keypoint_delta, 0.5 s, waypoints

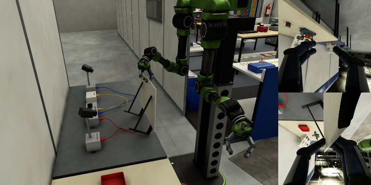R 35 544 1353, 15 70 -70, 95 8 29, 0, tips 0 -4 144, 12 12 146, -12 10 146. L 426 670 756, -36 58 -73, 90 0 -44, 44, tips 0 31 145, 12 -30 146, -12 -30 147. Base. Camera 899, -1 42 91, 100 3 0

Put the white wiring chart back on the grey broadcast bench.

R368519469551502517550490517t500526483i500476488m500476487 L500500500503501497495501501t500501500i500500500m500500500 B500500500
